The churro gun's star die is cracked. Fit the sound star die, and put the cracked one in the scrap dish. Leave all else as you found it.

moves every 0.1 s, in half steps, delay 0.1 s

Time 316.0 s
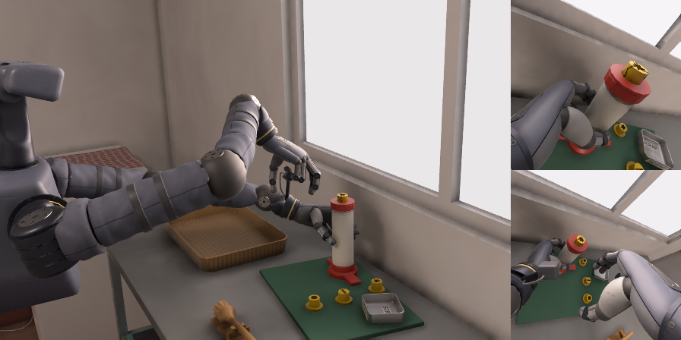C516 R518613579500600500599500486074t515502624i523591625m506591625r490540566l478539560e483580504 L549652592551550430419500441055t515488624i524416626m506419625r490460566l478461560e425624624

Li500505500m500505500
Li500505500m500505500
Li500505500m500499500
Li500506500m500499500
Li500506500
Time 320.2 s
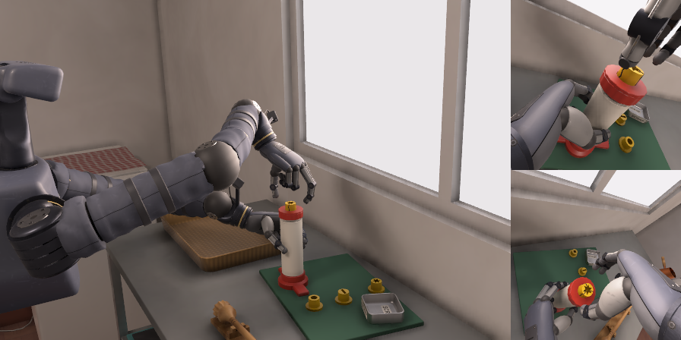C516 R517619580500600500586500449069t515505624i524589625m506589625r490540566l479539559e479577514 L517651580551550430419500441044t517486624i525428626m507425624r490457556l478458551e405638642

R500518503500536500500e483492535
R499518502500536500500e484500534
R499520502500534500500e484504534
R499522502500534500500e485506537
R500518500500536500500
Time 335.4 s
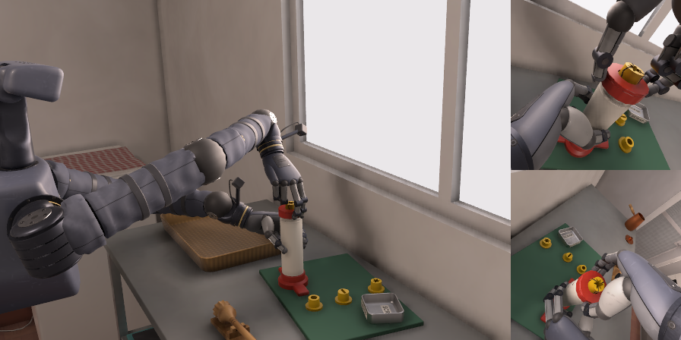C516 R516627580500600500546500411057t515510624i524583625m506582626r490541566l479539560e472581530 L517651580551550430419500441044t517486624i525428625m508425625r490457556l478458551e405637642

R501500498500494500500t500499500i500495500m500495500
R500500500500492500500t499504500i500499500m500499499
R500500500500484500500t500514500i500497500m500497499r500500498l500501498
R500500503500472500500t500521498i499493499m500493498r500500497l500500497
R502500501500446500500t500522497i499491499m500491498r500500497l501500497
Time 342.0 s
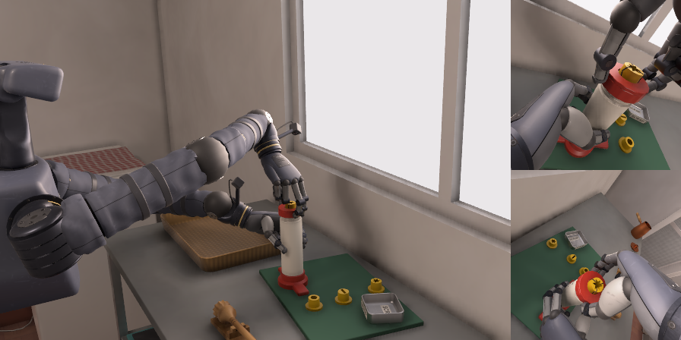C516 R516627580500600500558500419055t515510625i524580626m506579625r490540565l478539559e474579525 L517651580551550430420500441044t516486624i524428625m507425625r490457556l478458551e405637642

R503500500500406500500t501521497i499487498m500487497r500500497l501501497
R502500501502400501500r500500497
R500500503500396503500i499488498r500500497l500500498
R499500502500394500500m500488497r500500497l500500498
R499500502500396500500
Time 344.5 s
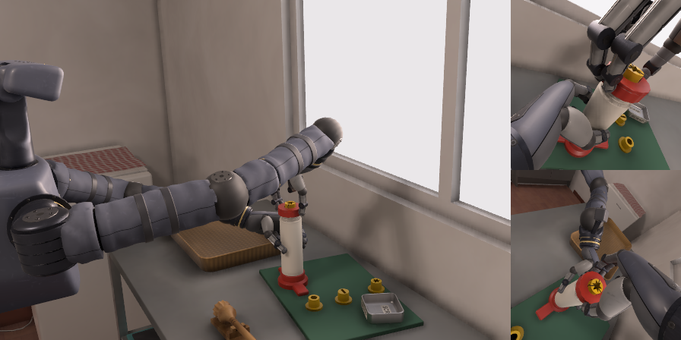C516 R516626581500600500429500570055t514509624i524579625m506579626r490543556l478542551e483593510 L517651580551550430419500441044t516486624i524428625m507425625r490457556l478458551e405637642

R501500498498540499500t501497500i500503500m500503500
R503500500500566500500t501496500i500504500m500504500e521502407
R504500498500586500500t501497500i500506500m500506500r500498504l500498504
R501500498500594500500t501500500r500499503l500499503
R500500500501592498500r500498506l501498506
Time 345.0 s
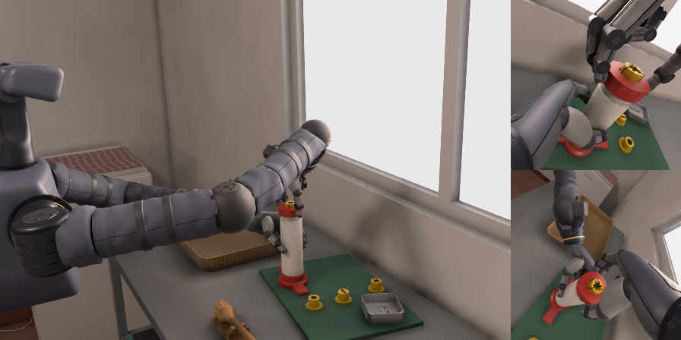C516 R516626580500600499476501597065t514505624i524585625m506585626r490542558l478540553e487593489 L517651580551550430419500441044t516486624i524428625m507425625r490457556l478458551e405637642

R502500501501590498500t501502500r500499504l501499504e496464446
R500500503503588500500r500500504l501499504
R500500503502588501500t500501500r500500502
R500500500500590500500r500500502l500500502e488446511
R502500501500592500500
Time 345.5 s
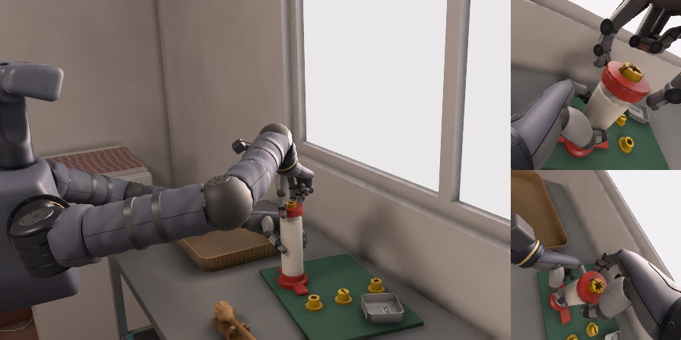C516 R516626580500600499549501587065t515506624i524586625m506586625r490541564l479539558e486584482 L517651580551550430419500441044t516486624i524428625m507425625r490457556l478458551e405637642

R502500501500594500500r500500502
R502502501500596500500r500499501
R502500501500596500500r500499501e483470575
R502500501500598500500
R500500500500598500500
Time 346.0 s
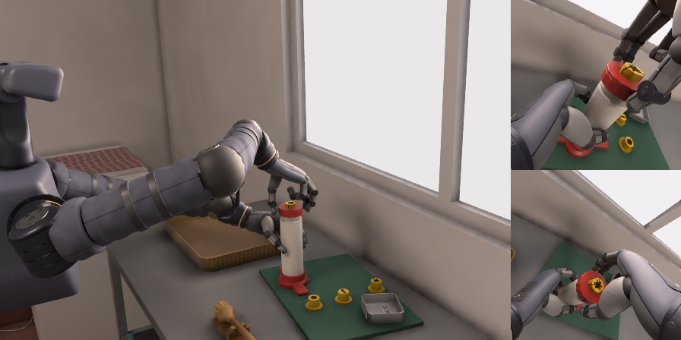C516 R516626580500600500600500508065t515507624i524586625m506586625r490540566l478539560e481573500 L517651580551550430419500441044t516486624i524428625m507425625r490457556l478458551e405637642

R499502502499598502500e475504594
R499502502499598502500
R497502500499596502500
R497502500499586502500
R499502502500568500500
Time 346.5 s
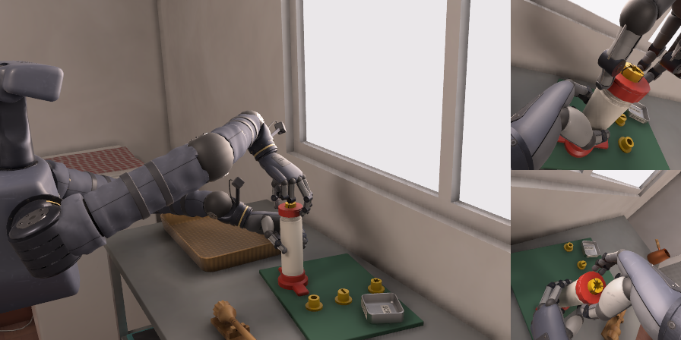C516 R516626580500600500573500432065t515507624i524586625m506586625r490540566l478539560e476576520 L517651580551550430419500441044t516486624i524428625m507425625r490457556l478458551e405637642

R500502500500544500500
R500500500500520500500
hold
R500502500
hold
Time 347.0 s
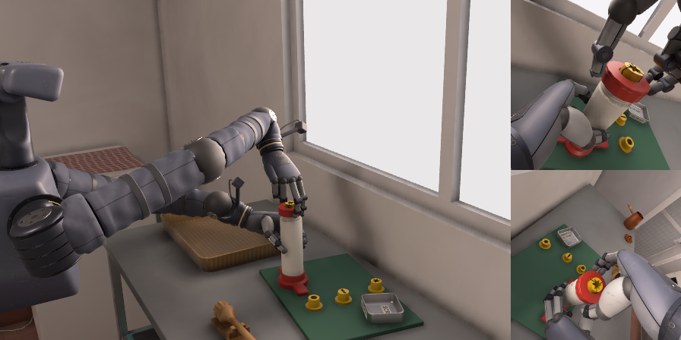C516 R516626580500600500545500410065t515507624i524586625m506586625r490540566l478539560e471580530 L517651580551550430419500441044t516486624i524428625m507425625r490457556l478458551e405637642

hold
R502502501499498502500t500506500i500495500m500495500
R502502501499496502500
R500502500500496500500t500505500i500495500m500495500
R500500500500496500500t500499500i500495500m500495500
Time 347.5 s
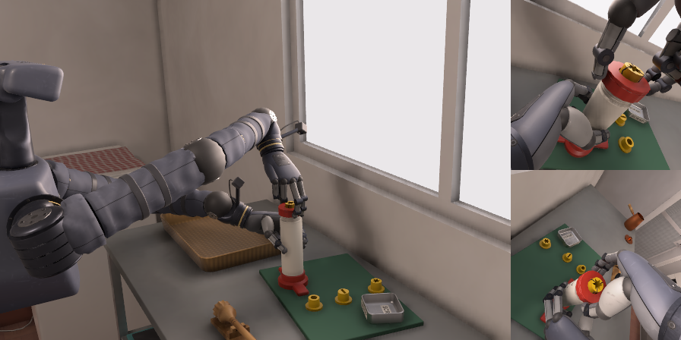C516 R516626580500600500546500411058t515510624i524583625m506583626r490540566l478539560e471581530 L517651580551550430419500441044t516486624i524428625m507425625r490457556l478458551e405637642

R500500500500494500500i500495500m500495500
R500500500500492500500t500504500i500499500m500498499
R502500501500484500500t500514499i499496500m500496499r500500498l501500498
R502500501500472500500t500522498i499492499m500493498r500500497
R502500501500446500500t500522497i499490499m500491498r500500497l501500497
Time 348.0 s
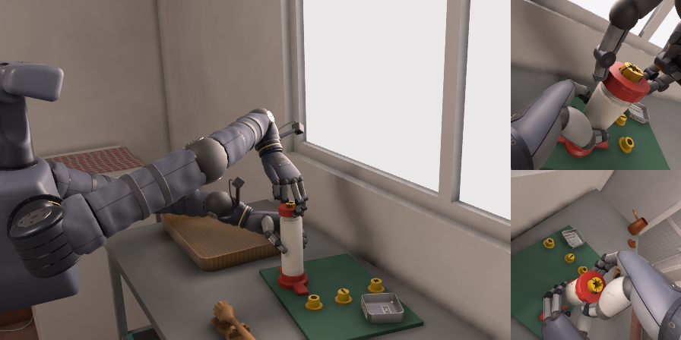C516 R516626580500600500556500417054t515511624i524581625m506580625r490540565l479539559e474579526 L517651580551550430420500441044t516486624i524428625m507425625r490457556l478458551e405637642

R503500500500420500500t501522497i499488499m500489498r500500497
R503500500502406501500r500500497l501500497
R503500500502400501500r500500497
R502500501500396500500r500500497l500501498
R500500503500394500500r500501497l500500498
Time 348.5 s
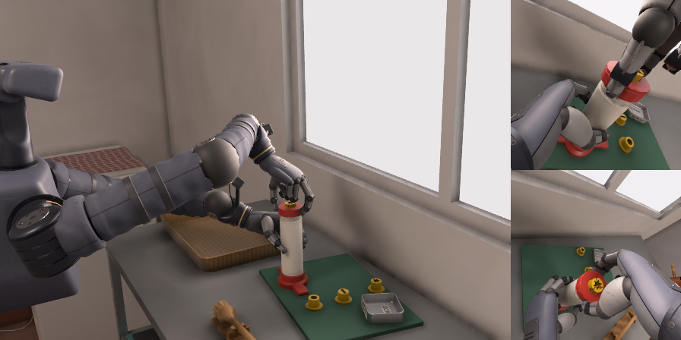C516 R516626580500600500599500483053t515512624i524580626m506580625r490540560l479539555e482576501 L517651580551550430420500441044t516485624i524428625m507425625r490457556l478458551e405637642

R500500503502396501500e518520411
R500500503502396501500r500501498l500501498
R497500503500398500500
R497500503500402500500
R499500502500406500500r499501499l500501499e508536481
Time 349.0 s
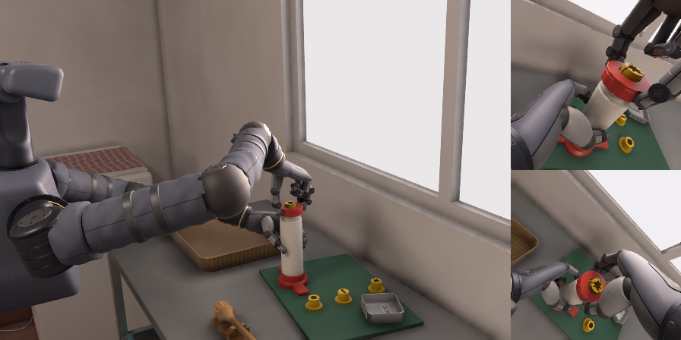C516 R516626580500600500569500572053t514512624i524580626m506580625r490541557l479540552e486585483 L517651580551550430420500441044t516486624i524428625m507425625r490457556l478458551e405637642

R499500502500408500500
R499500502500408500500e506532518
R499500502499408502500r500502499
R499500502499408502500
R499500502500404500500e495512583
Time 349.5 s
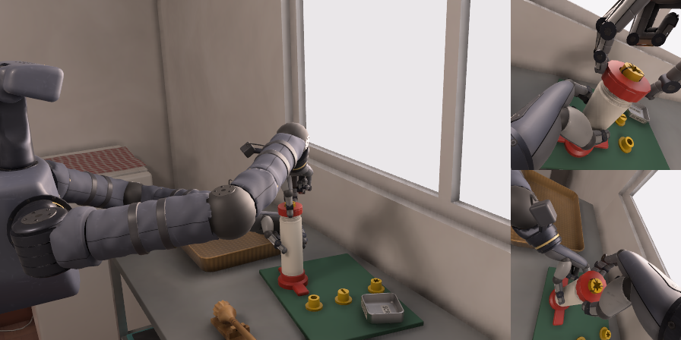C516 R516626581500600499490500600053t514512624i524580626m506580625r490543556l478541551e487594490 L517651580551550430420500441044t516486624i524428625m507425625r490457556l478458551e405638642

R497500500500404500500
R497500500500420500500
R497500500498442499500
R500500500498470499500
hold
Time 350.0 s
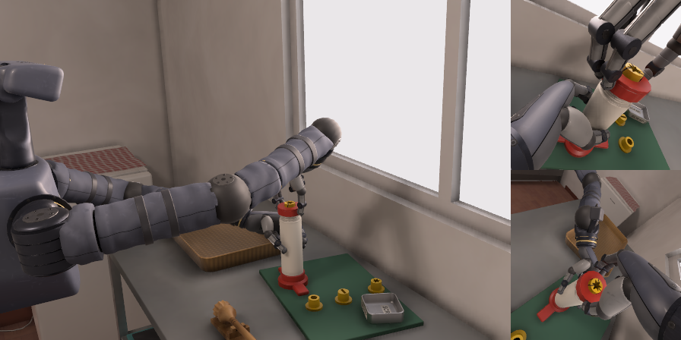C516 R516626581500600500428500570053t514511624i524579626m506579625r490543556l478541551e483593512 L517651580551550430420500441044t516486624i524428625m507425625r490457556l478458551e405638642

hold
hold
R500500500498502499500t502516498i499493499m500493498
R500498500498504499500t501505500i500498500m500498500
R501498498498508499500t500499500i500501500m500501500
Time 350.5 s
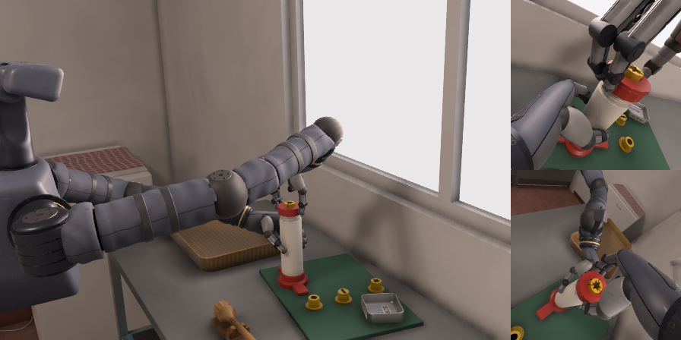C516 R516626581500600500428500569054t514511624i524579626m506579625r490543556l478541551e483593512 L517651580551550430420500441044t516486624i524428625m507425625r490457556l478458551e405638642

R501500498498516499500t500498500i500503500m500502500
R501500498500540500500t501498500i500504500m500504500
R503500500500568500500t501497500i500505500m500505500e520504402
R504500498500586500500t501497500i500505500m500505500r500499502l501498503
R501500498501594498500t501499500r500498506l501498505
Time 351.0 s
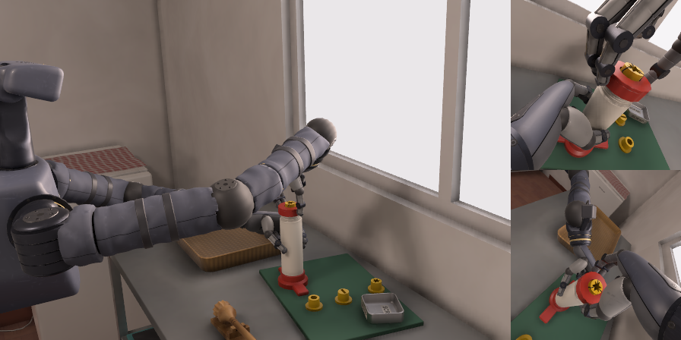C516 R516626581500600499459501591063t514507624i524585626m506584626r490543556l478541551e487593494 L517651580551550430420500441044t516486624i524428625m507425625r490457556l478458551e405638642

R500500500501594498500r500498504
R502500501500592500500r500498506e494458448
R500500503500590500500r500499505l500500502
R500500503502590501500
R500500500502590501500r500500502l500500502
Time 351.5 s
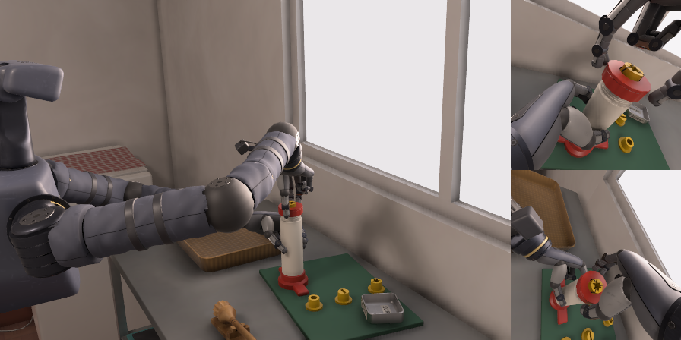C516 R516626580500600499535501594066t515506624i524587626m506587626r490540564l479539556e486585482 L517651580551550430419500441044t516485624i524428625m507425625r490457556l478458551e405637642

R502500501500592500500r500500501l500500502
R502500501500594500500e487456549
R502500501500596500500
R502500501498596499500l501500501
R502500501498598499500e479480587
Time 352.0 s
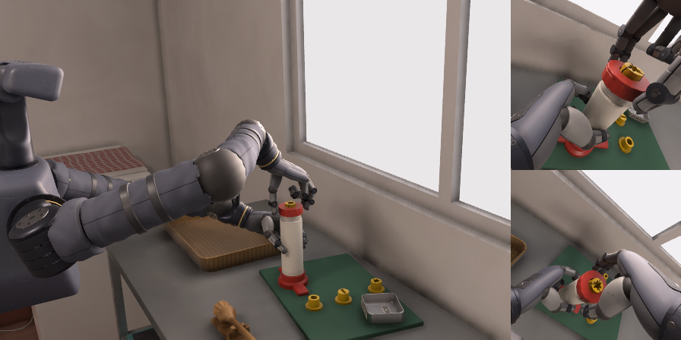C516 R516626580500600500597500524066t515506624i524587626m506587626r490540566l478539559e482574496 L517651580551550430419500441044t516485624i524428625m507425625r490457556l478458551e405637642

R500500500500598500500
R500500500500598500500
R500502500499598502500e471512596
R499504502499596502500
R497502503500584500500
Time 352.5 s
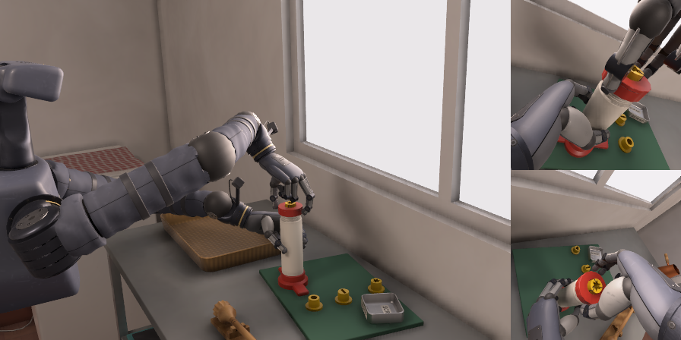C516 R516625580500600500583500445066t515506624i524587626m506587626r490540566l479539560e477574515 L517651580551550430419500441044t516486624i524428625m507425625r490457556l478458551e405637642

R497502500500566500500
R498500499499542502500
hold
R502500501500504500500
hold
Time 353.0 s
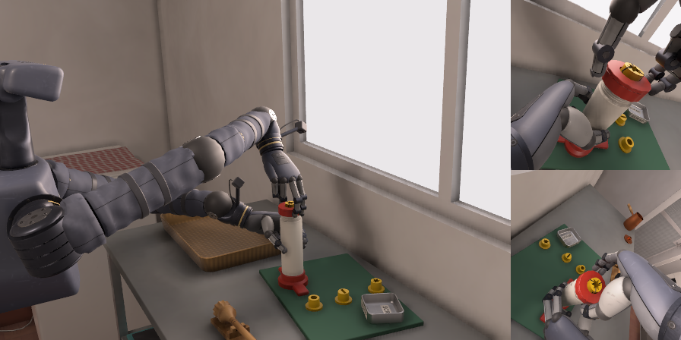C516 R516625580500600499545500411066t515506624i524587626m506587626r490540566l479539560e471580530 L517651580551550430419500441044t516485624i524428625m507425625r490457556l478458551e405637642

hold
R500502500500498500500t500501500m500499500
Rt500505500i500496500m500495500
R503502500500496500500
Rt500505500i500496500m500495500
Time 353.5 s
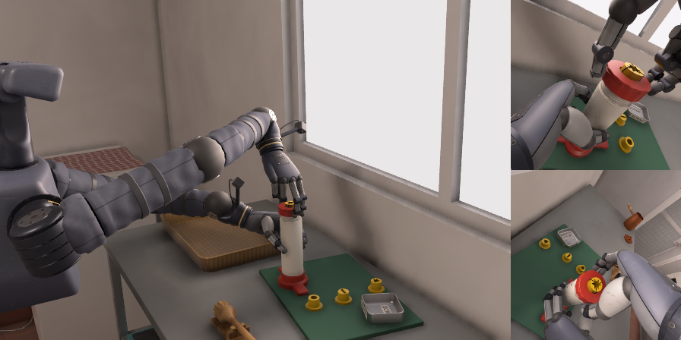C516 R516626580500600500545500411061t515509624i524585626m506584626r490540566l479539560e471580530 L517651580551550430419500441044t516485624i524428625m507425625r490457556l478458551e405637642

R500500500500496500500t500499500i500496500m500495500
R500500500500494500500t500499500i500496500m500495500
R502500501500490500500i500496500m500500499
R502500501500484500500t500505500i500499500m500498499
R500500503500472500500t500513499i500495499m500494498r500500498l500500498 Lt504454482
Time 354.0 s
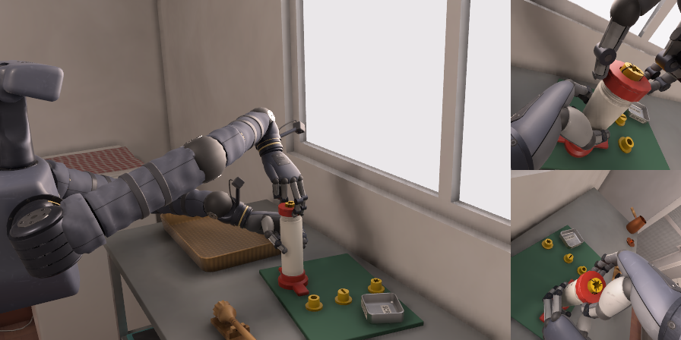C516 R516626580500600500550500413057t515509624i524581626m506580626r490540566l479539560e472579528 L517651580551550430420500441044t516485624i524428625m507425625r490457556l478458551e405637642

R500500503500446500500t501520498i499491499m500490498r500500497
R502500501500422500500t501520498i499490499m500489498r500500497l501500497
R501500498502408501500t501521497i499488498m500487497r500500497
R500500500500402503500r500500497l501501497
R502500501500402500500i499489499r500500497
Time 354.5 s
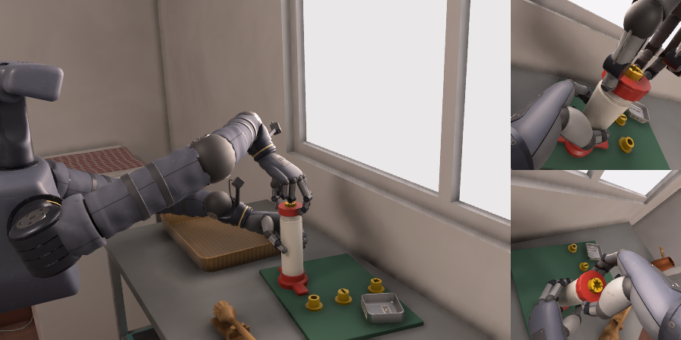C516 R516626580500600500593500463053t516512624i524580625m506579625r490540562l479539556e480575507 L517651580551550430420500441044t516485624i524428625m507425625r490457556l478458551e405637642

R500500503500402500500m500488498r500500497l500500498
R499500502500400500500r500501497l500500498
R499500502502400501500
R499500502500402503500
R499500502499402502500t500520497r499501498l500501498e509536452
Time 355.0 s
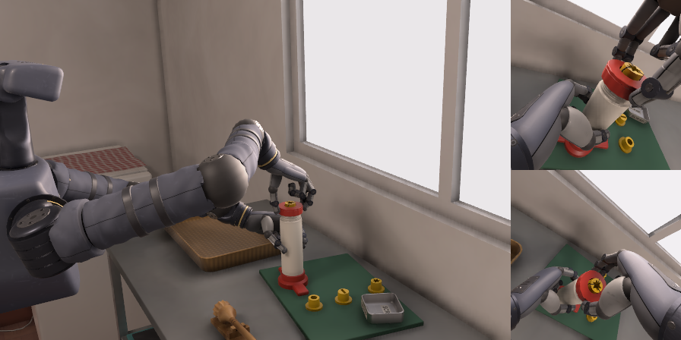C516 R516626580500600500585500553053t516512624i524580626m506580626r491541558l479540553e485581485 L517651580551550430420500441044t516485624i524428625m507425625r490457556l478458551e405637642

R499502502500404500500
R499502502502408501500
R500502500500410503500t502520497r500502499l500501499
R500502500499410502500
R499502502500420500500e502522541
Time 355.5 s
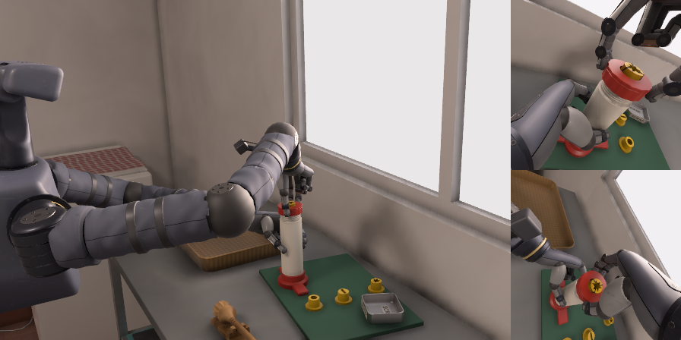C516 R516625580500600499513501599053t514512624i524580626m506580626r490543556l478542551e487592485 L517651580551550430419500441044t516485624i524428625m507425625r490457556l478458551e405637642

R499502502500434500500
R497500500500458500500
R500498500500482500500
R500494500
R500492500t504521497
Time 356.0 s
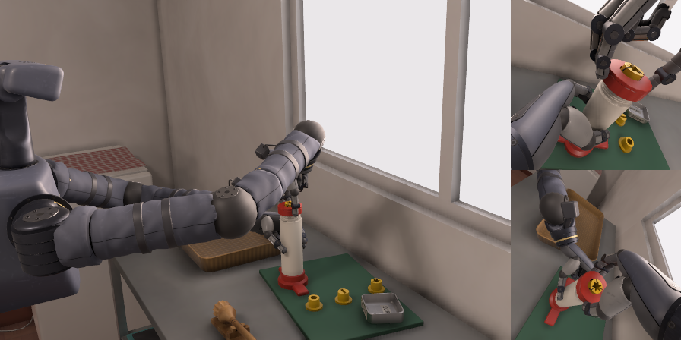C516 R516625581500600500471500596053t514511624i524579626m506579626r490543556l478542550e487594493 L517651580551550430419500441044t516485624i524428625m507425625r490457556l478458551e405637642

R500494500
hold
hold
hold
R503500500t500522497
